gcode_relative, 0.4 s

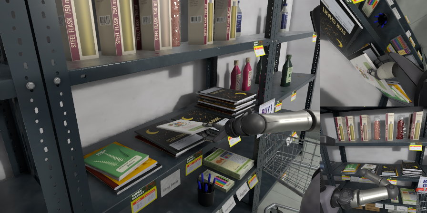R 514 -209 99, 98 0 19, 19 0 -98, 4, tips 13 39 103, 17 55 104, 3 54 104, -10 52 102. Base. Camera 58 463 459, 68 -66 -32, -70 -71 -5

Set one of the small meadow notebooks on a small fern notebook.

G91 G1 X26.6 Y92.8 Z5.4 A0.0 B0.0 C0.0 S0.0
